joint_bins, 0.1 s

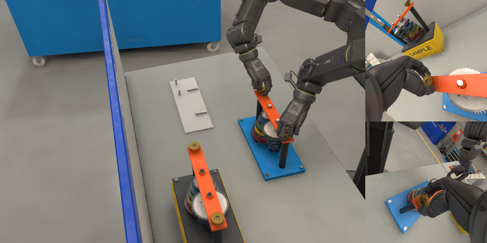R joints 107 47 -109 105 134 -64 -67, 432 -112 172, 0 -1 -100, -38 92 0, 26, tips 13 21 104, 21 60 106, 5 60 105, -8 34 55, -18 32 50. L joints 140 16 -136 129 86 -67 136, 433 110 174, 0 0 -100, -82 -58 0, 25, tips 14 -19 105, 20 -57 105, 5 -57 105, -8 -34 55, -18 -33 50. Torso joints 711. Base. Camera 847 862 1047, -10 -71 -70, -97 21 -8

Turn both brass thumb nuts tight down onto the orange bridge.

141 132 115 141 108 149 174 31 128 131 127 128 125 127 128 125 127 128 128 127 128 128 127 118 153 135 133 110 135 86 24 128 124 127 128 131 128 128 130 127 128 128 127 128 128 128 128 128 128 128
